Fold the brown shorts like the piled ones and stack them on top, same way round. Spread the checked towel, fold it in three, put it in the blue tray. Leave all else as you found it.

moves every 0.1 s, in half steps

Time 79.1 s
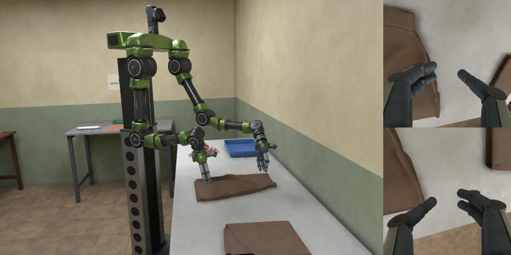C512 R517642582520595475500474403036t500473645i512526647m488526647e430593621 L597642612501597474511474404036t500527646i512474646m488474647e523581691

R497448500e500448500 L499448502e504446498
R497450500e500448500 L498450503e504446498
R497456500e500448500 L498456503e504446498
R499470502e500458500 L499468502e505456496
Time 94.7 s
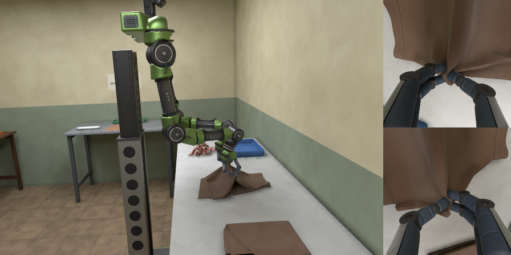C512 R556650614527596500596473505000t500495641i512509645m488509644e478580586 L554650665527596501404527495000t500507641i512491645m488492644e474580689

R498474499502500481500 L500474500499500482500
R496484499500500487500 L499484502500500487500
R498492499
hold
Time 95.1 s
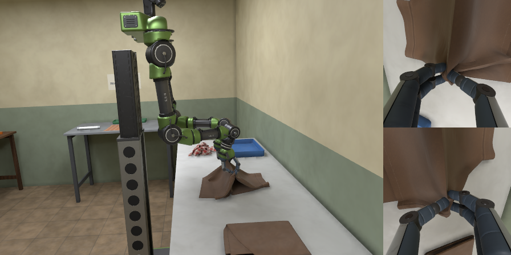C512 R556647614534594501594466505000t500495640i512509645m488509644e473581584 L554647665534594501406534495000t500507641i512491645m488492645e469581690

Li500518491
hold
hold
hold
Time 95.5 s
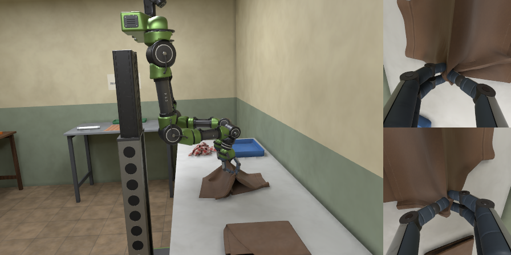C512 R556647614534594500594466505000t500495640i512509645m488509644e473581584 L554647665534594501406534495000t500507641i512491645m488492645e469581690

hold
R494506501499500504500 L496506499499500504500
R493514500500500510500 L494514501500500510500
R490528500500500513500 L493526500499500514500
